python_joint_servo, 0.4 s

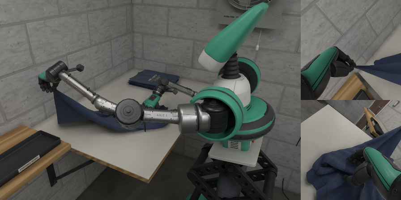R joints 35 28 -26 106 69 -82 -42, 469 -64 828, 2 12 -99, 17 98 12, 46, tips 15 17 125, 21 78 126, 4 78 125, -12 78 122, -28 80 109. L joints 95 32 -43 41 74 -61 -25, 772 313 1089, 32 -13 -94, -87 36 -35, 0, tips 13 -50 122, 23 -56 127, 3 -46 123, -13 -47 122, -28 -49 110. Torso joints 208. Base. Camera -101 948 1563, 44 -77 -47, -87 -50 1
right.servo_j([0.609, 0.489, -0.455, 1.850, 1.213, -1.434, -0.738])
right.gripper.move(0.046)
right.move_thumb(0.015, 0.017, 0.125)
right.move_index(0.021, 0.078, 0.126)
right.move_middle(0.004, 0.078, 0.125)
right.move_ring(-0.012, 0.078, 0.122)
right.move_little(-0.028, 0.080, 0.109)
left.servo_j([1.654, 0.560, -0.759, 0.713, 1.298, -1.057, -0.443])
left.gripper.move(0.000)
left.move_thumb(0.013, -0.050, 0.122)
left.move_index(0.023, -0.056, 0.127)
left.move_middle(0.003, -0.046, 0.123)
left.move_ring(-0.013, -0.047, 0.122)
left.move_little(-0.028, -0.049, 0.110)
torso.move(0.208)
base.move(0.000, 0.000, 0.000)

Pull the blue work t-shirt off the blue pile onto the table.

right.servo_j([0.613, 0.484, -0.466, 1.833, 1.206, -1.430, -0.756])
right.move_thumb(0.015, 0.016, 0.125)
left.servo_j([1.654, 0.560, -0.759, 0.712, 1.298, -1.057, -0.442])
left.move_thumb(0.020, -0.083, 0.100)
left.move_index(0.019, -0.027, 0.113)
left.move_middle(0.005, -0.039, 0.119)
